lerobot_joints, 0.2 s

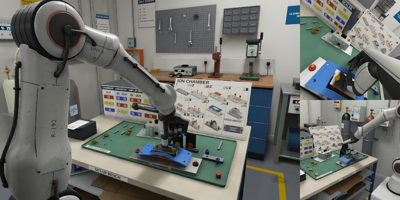R joints 13 4 120 16 23 -36, 610 -76 57, 0 0 -100, 100 -2 0, 3, tips 25 48 155, 26 81 157, 9 64 89, -14 60 80, -31 60 72. Torso joints 439. Base. Camera -169 -343 491, 88 40 -27, 40 -91 -3
{"j1.pos": 13.1, "j2.pos": 4.3, "j3.pos": 120.3, "j4.pos": 16.2, "j5.pos": 23.3, "j6.pos": -36.5, "grip.pos": 2, "thumb_x.pos": 24.8, "thumb_y.pos": 48.0, "thumb_z.pos": 154.6, "index_x.pos": 25.6, "index_y.pos": 80.8, "index_z.pos": 157.2, "middle_x.pos": 9.4, "middle_y.pos": 64.3, "middle_z.pos": 88.6, "ring_x.pos": -14.4, "ring_y.pos": 60.2, "ring_z.pos": 79.6, "little_x.pos": -31.1, "little_y.pos": 59.5, "little_z.pos": 72.3, "t1.pos": 438.8, "forward.pos": 0.0, "left.pos": 0.0, "turn_left.pos": 0.0}

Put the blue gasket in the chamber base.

{"j1.pos": 13.1, "j2.pos": 4.4, "j3.pos": 120.5, "j4.pos": 16.6, "j5.pos": 23.0, "j6.pos": -36.6, "grip.pos": 5, "thumb_x.pos": 24.8, "thumb_y.pos": 45.5, "thumb_z.pos": 154.6, "index_x.pos": 25.6, "index_y.pos": 83.4, "index_z.pos": 157.2, "middle_x.pos": 9.4, "middle_y.pos": 64.4, "middle_z.pos": 88.5, "ring_x.pos": -14.8, "ring_y.pos": 60.6, "ring_z.pos": 79.2, "little_x.pos": -30.2, "little_y.pos": 58.8, "little_z.pos": 73.2, "t1.pos": 438.7, "forward.pos": 0.0, "left.pos": 0.0, "turn_left.pos": 0.0}
